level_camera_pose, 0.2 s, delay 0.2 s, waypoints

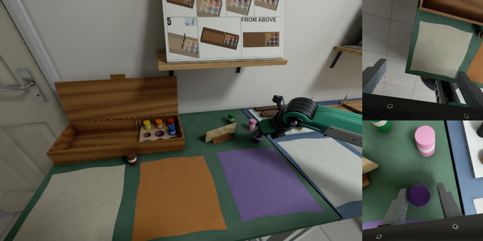R 340 420 475, -8 86 50, 99 0 16, 46. L -425 104 260, 0 100 0, 98 0 21, 110. Base. Head -12 36. Camera 462, 0 59 81, 100 0 0
R585605369492586550599500516046 L394526315500600500598500521110 B500500500 E500500

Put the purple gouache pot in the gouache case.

R585605369492586550599500516020 E501500
